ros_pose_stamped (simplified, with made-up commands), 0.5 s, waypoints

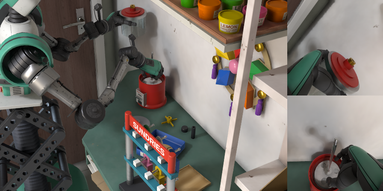R 567 -56 155, 12 41 -91, 97 -25 1, 34, tips 15 13 125, 15 80 125, 6 44 74, -10 40 66, -21 39 59. L 528 133 356, 99 -10 -11, -10 -100 0, 96, tips 14 15 122, 20 -111 120, 3 -110 125, -13 -109 121, -29 -104 103. Base. Camera 72 -1568 1147, 24 79 -57, 96 -29 0
right_pose: {position: {x: 0.5669, y: -0.0559, z: 0.1553}, orientation: {x: -0.771, y: -0.599, z: -0.175, w: 0.127}}
right_gripper: {position: 0.0338}
right_thumb: {thumb_x: 0.0152, thumb_y: 0.0132, thumb_z: 0.1245}
right_index: {index_x: 0.0146, index_y: 0.0804, index_z: 0.1250}
right_middle: {middle_x: 0.0064, middle_y: 0.0437, middle_z: 0.0740}
right_ring: {ring_x: -0.0099, ring_y: 0.0400, ring_z: 0.0658}
right_little: {little_x: -0.0215, little_y: 0.0386, little_z: 0.0593}
left_pose: {position: {x: 0.5276, y: 0.1329, z: 0.3562}, orientation: {x: 0.743, y: -0.038, z: 0.667, w: 0.033}}
left_gripper: {position: 0.0960}
left_thumb: {thumb_x: 0.0136, thumb_y: 0.0146, thumb_z: 0.1216}
left_index: {index_x: 0.0199, index_y: -0.1114, index_z: 0.1204}
left_middle: {middle_x: 0.0030, middle_y: -0.1097, middle_z: 0.1249}
left_ring: {ring_x: -0.0134, ring_y: -0.1093, ring_z: 0.1207}
left_little: {little_x: -0.0294, little_y: -0.1035, little_z: 0.1027}
base: {forward: 0.0000, left: 0.0000, turn_left: 0.000}

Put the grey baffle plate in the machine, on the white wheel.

right_pose: {position: {x: 0.5115, y: -0.1352, z: 0.1350}, orientation: {x: -0.795, y: -0.567, z: -0.178, w: 0.122}}
right_thumb: {thumb_x: 0.0153, thumb_y: 0.0133, thumb_z: 0.1245}
right_index: {index_x: 0.0147, index_y: 0.0804, index_z: 0.1250}
right_middle: {middle_x: 0.0057, middle_y: 0.0434, middle_z: 0.0737}
right_ring: {ring_x: -0.0100, ring_y: 0.0403, ring_z: 0.0654}
right_little: {little_x: -0.0212, little_y: 0.0386, little_z: 0.0594}
left_pose: {position: {x: 0.5264, y: 0.1322, z: 0.3572}, orientation: {x: 0.743, y: -0.038, z: 0.667, w: 0.032}}
left_gripper: {position: 0.0947}
left_thumb: {thumb_x: 0.0141, thumb_y: -0.0116, thumb_z: 0.1267}
left_index: {index_x: 0.0201, index_y: -0.1061, index_z: 0.1225}
left_middle: {middle_x: 0.0055, middle_y: -0.0941, middle_z: 0.1261}
left_ring: {ring_x: -0.0133, ring_y: -0.1026, ring_z: 0.1226}
left_little: {little_x: -0.0291, little_y: -0.1006, little_z: 0.1047}
base: {forward: -0.0001, left: -0.0001, turn_left: 0.000}
